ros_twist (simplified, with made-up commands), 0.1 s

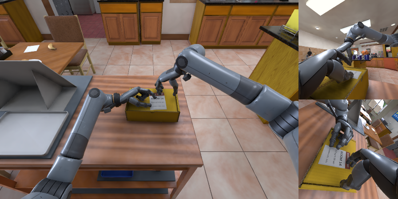R 628 -90 951, -2 -13 -99, 37 92 -13, 55, tips 17 11 124, 27 82 125, 6 82 124, -16 83 121. L 562 -3 946, -17 -86 -49, -57 49 -66, 9, tips 19 -37 124, 27 -80 125, 6 -45 65, -14 -43 58. Base. Head 0 45. Camera 130 -1 1398, 71 0 -71, 0 -100 0

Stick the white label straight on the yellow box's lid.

right_twist: {linear: {x: 0.000, y: 0.000, z: 0.000}, angular: {x: 0.00, y: 0.00, z: 0.00}}
right_gripper: {position: 0.058}
right_thumb: {thumb_x: 0.000, thumb_y: 0.000, thumb_z: 0.000}
right_index: {index_x: 0.000, index_y: 0.000, index_z: 0.000}
right_middle: {middle_x: 0.000, middle_y: 0.000, middle_z: 0.000}
right_ring: {ring_x: 0.000, ring_y: 0.000, ring_z: 0.000}
left_twist: {linear: {x: 0.006, y: 0.132, z: 0.036}, angular: {x: 0.39, y: -0.05, z: 0.00}}
left_gripper: {position: 0.012}
left_thumb: {thumb_x: 0.004, thumb_y: -0.016, thumb_z: -0.001}
left_index: {index_x: 0.000, index_y: 0.000, index_z: 0.000}
left_middle: {middle_x: 0.000, middle_y: 0.000, middle_z: 0.000}
left_ring: {ring_x: 0.000, ring_y: 0.000, ring_z: 0.000}
cmd_vel: {linear: {x: 0.000, y: 0.000}, angular: {z: 0.00}}
head: {pan: 0.00, tilt: 0.00}
